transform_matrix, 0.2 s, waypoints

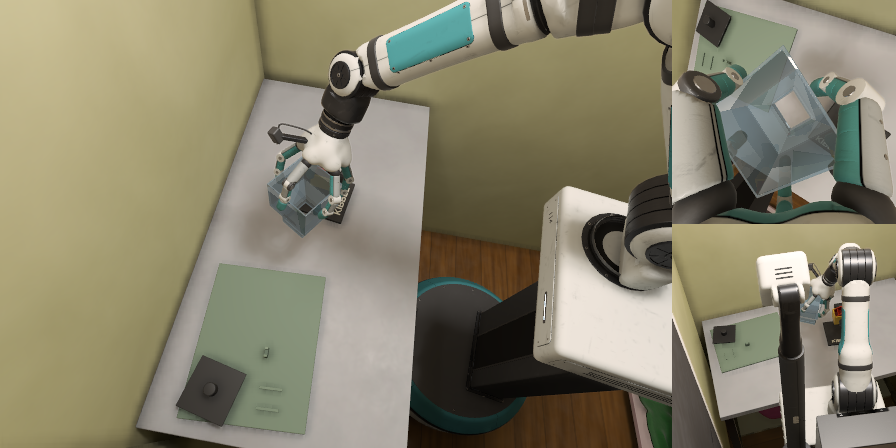R 633 34 1076, 18 40 -90, -36 -82 -44, 124, tips 0 -75 146, 56 -18 147, 38 55 147, -38 56 147, -57 -18 147. Base. Camera 491 407 1716, 9 -45 -89, -95 -32 6
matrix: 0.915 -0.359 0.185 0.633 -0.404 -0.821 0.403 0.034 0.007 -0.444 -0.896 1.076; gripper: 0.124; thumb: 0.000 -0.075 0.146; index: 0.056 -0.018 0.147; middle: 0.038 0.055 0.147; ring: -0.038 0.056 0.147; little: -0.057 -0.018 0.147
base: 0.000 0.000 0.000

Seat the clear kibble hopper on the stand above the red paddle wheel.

matrix: 0.962 -0.242 0.126 0.635 -0.273 -0.863 0.425 -0.014 0.006 -0.443 -0.897 1.099; gripper: 0.109; thumb: 0.000 -0.058 0.147; index: 0.037 -0.014 0.144; middle: 0.035 0.036 0.147; ring: -0.036 0.038 0.147; little: -0.037 -0.015 0.144
